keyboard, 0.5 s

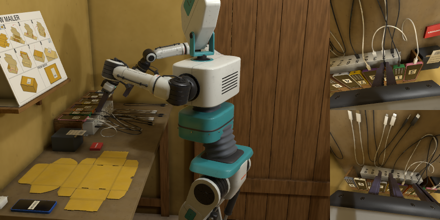R -229 547 2013, -54 84 7, -13 0 -99, 25. L -358 583 1847, -49 87 6, -13 0 -99, 8. Base. Camera 703, 0 31 95, 100 2 0

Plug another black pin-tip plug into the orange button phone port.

L> a19 r1 j2 x8
